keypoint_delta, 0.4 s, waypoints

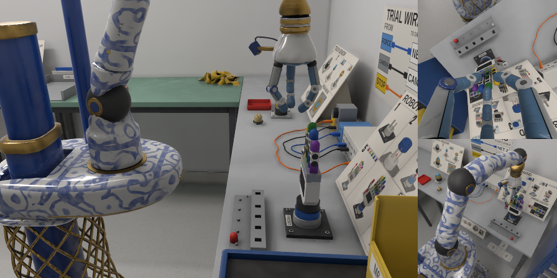R 170 227 760, 1 100 0, 91 -1 42, 26, tips 0 -21 146, 18 10 147, -19 10 147. Base. Camera 1311, -1 37 93, 100 4 0

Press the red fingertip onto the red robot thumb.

R417625444493499498502500502t500501500i500500500m500500500 B500500500
